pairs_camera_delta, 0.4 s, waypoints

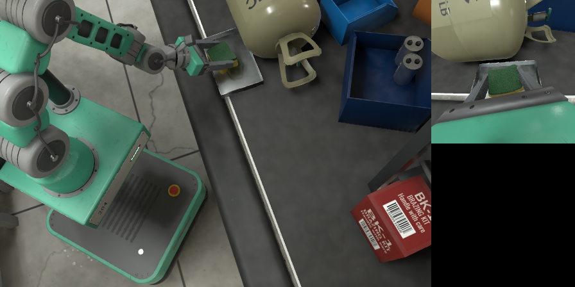R 19 -273 1212, 75 -18 63, 49 80 -35, 73. Camera 1120, -12 -35 -93

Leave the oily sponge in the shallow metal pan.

position x=+25 y=+6 z=+47 rotation rx=-0.4 ry=+0.0 rz=-0.5 grip=-1
